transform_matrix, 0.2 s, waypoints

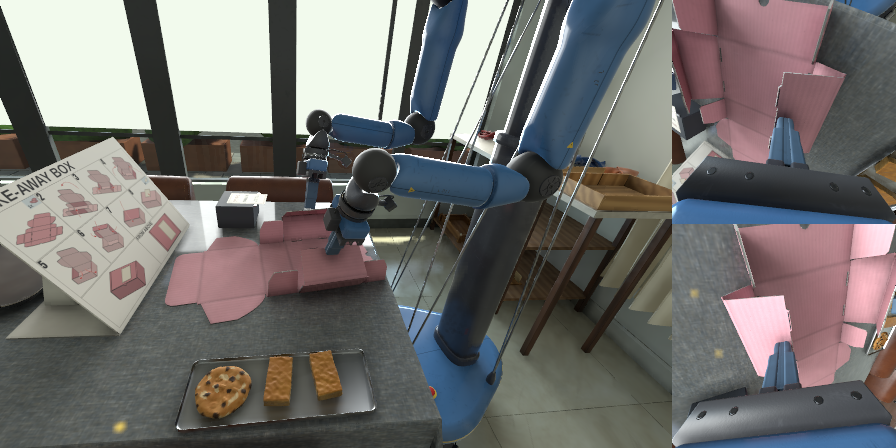R 449 -123 116, 17 36 -92, -1 93 36, 0. L 447 104 116, 17 -36 -92, -1 93 -36, 0. Base. Camera 626 643 489, -28 -83 -48, -96 28 7
right matrix: -0.985 -0.008 0.172 0.449 0.055 0.933 0.356 -0.123 -0.163 0.360 -0.919 0.116; gripper: 0.000
left matrix: -0.986 -0.006 0.168 0.447 -0.067 0.932 -0.356 0.104 -0.154 -0.362 -0.919 0.116; gripper: 0.000
base: 0.000 0.000 0.000

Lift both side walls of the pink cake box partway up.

right matrix: -0.990 -0.006 0.138 0.450 0.045 0.930 0.365 -0.160 -0.130 0.368 -0.921 0.120
left matrix: -0.990 -0.010 0.138 0.448 -0.060 0.930 -0.362 0.140 -0.125 -0.367 -0.922 0.119
